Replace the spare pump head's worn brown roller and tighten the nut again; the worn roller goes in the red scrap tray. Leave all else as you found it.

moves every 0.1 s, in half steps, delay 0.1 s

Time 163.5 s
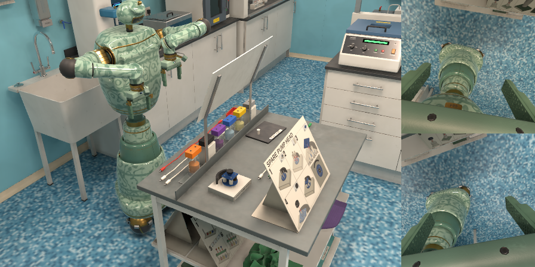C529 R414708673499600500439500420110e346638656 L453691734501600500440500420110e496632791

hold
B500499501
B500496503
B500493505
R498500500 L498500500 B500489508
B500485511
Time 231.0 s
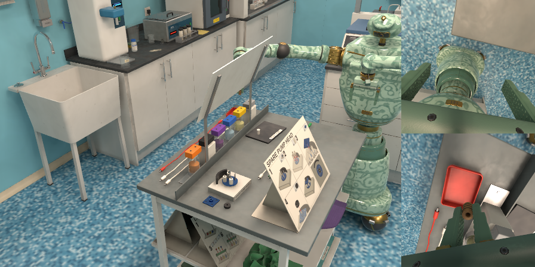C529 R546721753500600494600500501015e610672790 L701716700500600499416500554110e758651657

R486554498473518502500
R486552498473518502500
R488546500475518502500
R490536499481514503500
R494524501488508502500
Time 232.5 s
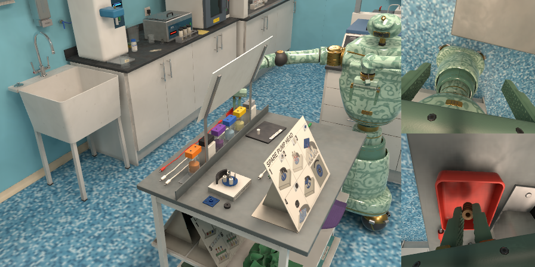C529 R542749753494595468598500482015e610686800 L701716700500600499416500554110e758651657

R500514500
R500512500
hold
hold
R502502502500500500514
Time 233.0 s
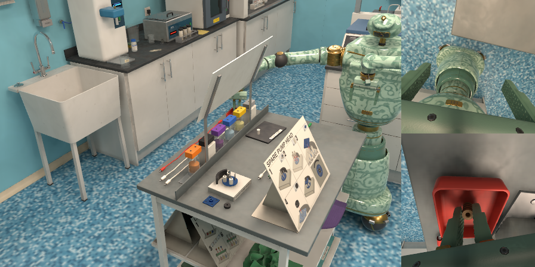C529 R542752753494595468598500482015e610688799 L701716700500600499416500554110e758651657

hold
hold
R500498500
R500494500
R500482500
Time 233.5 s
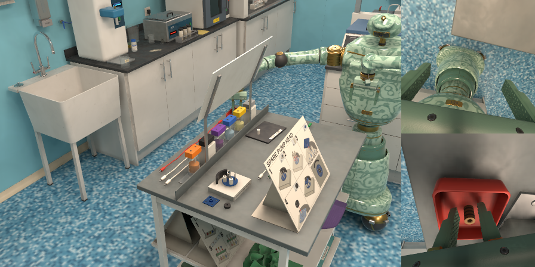C529 R542753753494595468598500482029e610688799 L701716700500600499416500554110e758651657

R500466500
R502450500
R508440501
R538442505502494500500
R569448510506486499500
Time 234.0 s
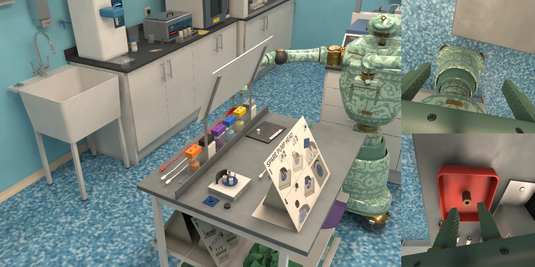C529 R542743753494595468598500482029e610684801 L701716700500600499416500554110e758651657

R593462516508482499500
R605472515510480499500
R611478514510478497500
R613480512510478497500
R612480506510476497500
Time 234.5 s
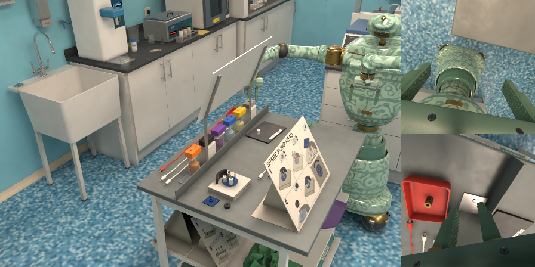C529 R568733756498597475600501499029e616681821 L701716700500600499416500554110e758651657

R610482496512474498500
R594486479514470500500
R575492469516468500500
R561494458516466500500
R549496453516466502500
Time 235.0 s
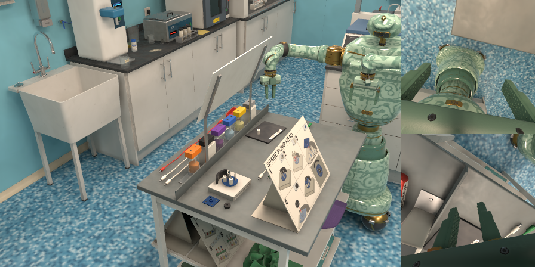C529 R591730752502599487597501524029e619681826 L701716700500600499416500554110e758651657

R540496445514468504500
R533498440513466506500e472488429
R525500437515466506500
R517500436513466508500
R510504435513466508500
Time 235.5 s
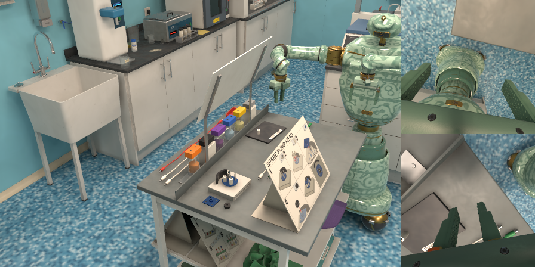C529 R600729736499600501585500552029e612679809 L701716700500600499416500554110e758651658

R497504435513468510500
R480508428511470510500
R463512420508470511500
R443518421507472509500
R426520425507476509500
